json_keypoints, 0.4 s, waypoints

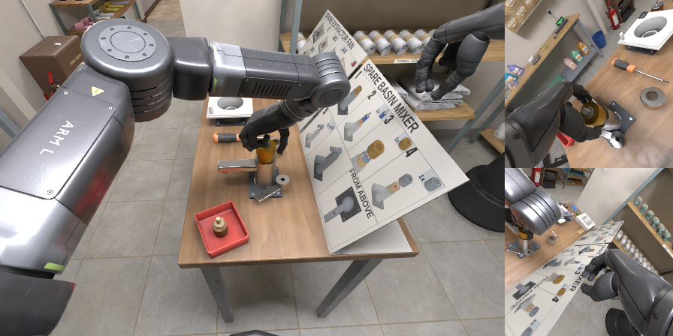R 521 -193 333, 0 0 -100, 87 49 0, 10, tips 15 34 124, 24 60 125, 6 59 125, -10 41 66, -22 39 59. L 521 89 142, 0 0 -100, -5 -100 0, 57, tips 15 -11 124, 23 -83 126, 6 -83 126, -10 -40 66, -21 -39 60. Base. Head 13 46. Camera 85 17 548, 66 16 -74, 23 -97 -1
{"right": {"points": [521.6, -193.2, 453.0, 508.1, -200.8, 333.0, 534.7, -186.0, 333.0], "thumb": [14.8, 34.2, 124.5], "index": [23.9, 59.9, 125.5], "middle": [6.4, 59.4, 125.1], "ring": [-10.2, 40.6, 66.3], "little": [-21.7, 39.4, 59.3]}, "left": {"points": [521.0, 89.0, 261.9, 519.3, 50.3, 142.0, 522.9, 127.2, 141.8], "thumb": [15.2, -11.0, 124.4], "index": [23.4, -83.0, 125.7], "middle": [6.1, -82.8, 125.6], "ring": [-9.8, -40.4, 66.0], "little": [-21.2, -38.9, 59.7]}, "base": [0.0, 0.0, 0.000], "head": [0.230, 0.800]}

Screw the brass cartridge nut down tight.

{"right": {"points": [521.6, -192.2, 453.1, 508.5, -199.4, 333.1, 534.4, -185.2, 333.1], "thumb": [14.9, 34.6, 124.6], "index": [23.4, 59.0, 124.8], "middle": [6.2, 59.6, 125.5], "ring": [-10.2, 40.6, 66.5], "little": [-21.0, 39.5, 57.9]}, "left": {"points": [520.1, 87.3, 263.6, 531.1, 50.7, 143.5, 509.5, 124.4, 143.6], "thumb": [15.2, -10.6, 124.4], "index": [23.3, -82.9, 125.7], "middle": [6.0, -82.3, 125.6], "ring": [-9.9, -40.4, 65.1], "little": [-21.3, -39.1, 59.3]}}
